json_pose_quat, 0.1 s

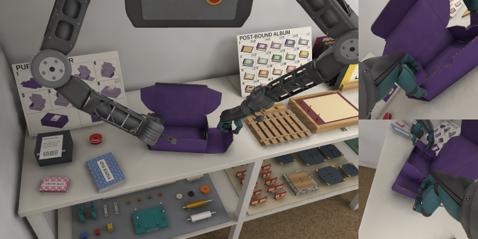R 22 -196 45, 0 0 -100, 27 96 0, 0, tips 17 33 106, 20 50 102, 6 43 66, -10 43 61. L 7 95 71, 31 9 -95, -94 22 -28, 61, tips 14 -7 125, 20 -82 125, 3 -86 125, -13 -78 122. Base. Camera -860 83 908, 75 -6 -66, -6 -100 3
{"right": {"position": [0.022, -0.196, 0.045], "rotation": [0.000, 0.135, 0.991, -0.002], "gripper": 0.000, "thumb": [0.017, 0.033, 0.106], "index": [0.020, 0.050, 0.102], "middle": [0.006, 0.043, 0.066], "ring": [-0.010, 0.043, 0.061]}, "left": {"position": [0.007, 0.095, 0.071], "rotation": [0.148, -0.623, 0.766, -0.063], "gripper": 0.061, "thumb": [0.014, -0.007, 0.125], "index": [0.020, -0.082, 0.125], "middle": [0.003, -0.086, 0.125], "ring": [-0.013, -0.078, 0.122]}, "base": [0.000, 0.000, 0.000]}

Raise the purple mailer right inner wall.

{"right": {"position": [0.022, -0.192, 0.045], "rotation": [0.000, 0.140, 0.990, 0.001], "gripper": 0.004, "thumb": [0.018, 0.033, 0.106], "index": [0.018, 0.061, 0.108], "middle": [0.006, 0.043, 0.072], "ring": [-0.010, 0.042, 0.065]}, "left": {"position": [0.006, 0.096, 0.067], "rotation": [0.142, -0.624, 0.766, -0.058], "gripper": 0.046, "thumb": [0.015, -0.013, 0.125], "index": [0.020, -0.079, 0.125], "middle": [0.004, -0.081, 0.125], "ring": [-0.013, -0.077, 0.122]}}
